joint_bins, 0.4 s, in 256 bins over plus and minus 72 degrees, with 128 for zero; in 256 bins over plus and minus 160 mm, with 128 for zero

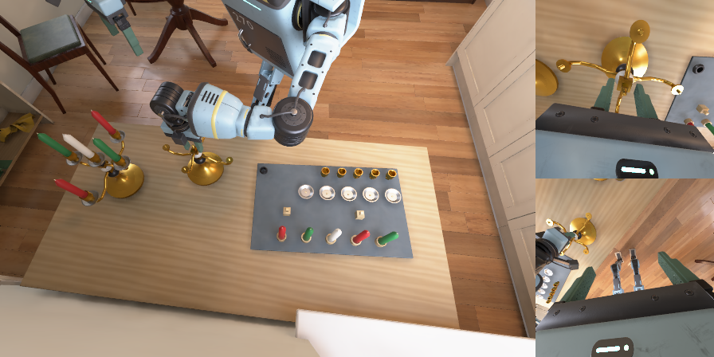R joints 125 21 -71 85 -79 114 -111, 490 -93 404, 0 0 -100, 0 -100 0, 110. L joints 101 28 -79 91 79 -96 -88, 529 131 158, 1 1 -100, -50 86 0, 35. Torso joints 443. Base. Camera 659 614 837, -29 -31 -91, -69 72 -3

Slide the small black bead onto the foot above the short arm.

128 128 128 128 128 128 128 255 133 139 134 142 136 120 122 82 128 128 128 128
